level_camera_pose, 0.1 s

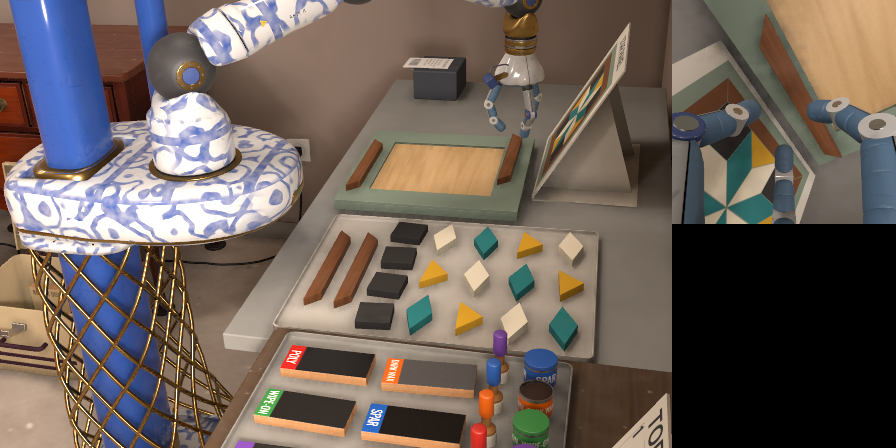R 311 678 1660, -1 100 -1, -23 0 97, 45, tips 0 -31 146, 26 15 146, -26 15 146. Base. Camera 1594, -3 46 88, 100 7 0
R578669665499600499477500597045t500500500i500500500m500500500 B500500500

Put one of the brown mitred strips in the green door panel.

R579678671500600500477500597046
